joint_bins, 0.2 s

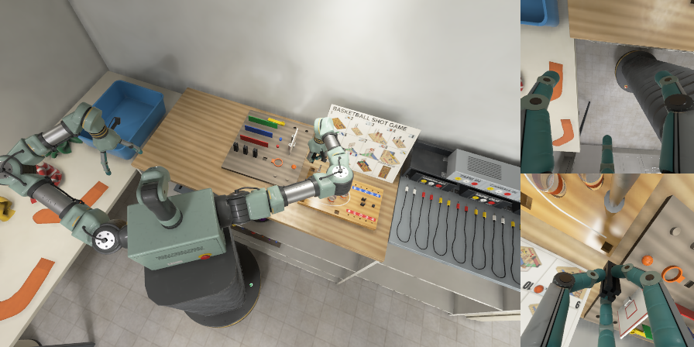R joints 35 95 -45 89 -115 96 91, 326 -636 110, 0 0 -100, 57 82 0, 14, tips 0 -11 144, 15 6 145, -15 6 145. L joints 121 47 -93 115 -105 122 -62, 399 212 329, 0 0 -100, 0 -100 0, 142, tips 0 82 147, 71 -41 147, -71 -41 147. Torso joints 429. Base. Camera -330 -201 1277, 47 -11 -87, -24 -97 0

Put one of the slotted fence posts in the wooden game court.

141 138 102 111 143 119 104 0 128 128 128 128 128 128 128 128 128 128 128 128 128 128 128 128 255 128 128 128 128 128 128 128 128 128 128 128 128 128
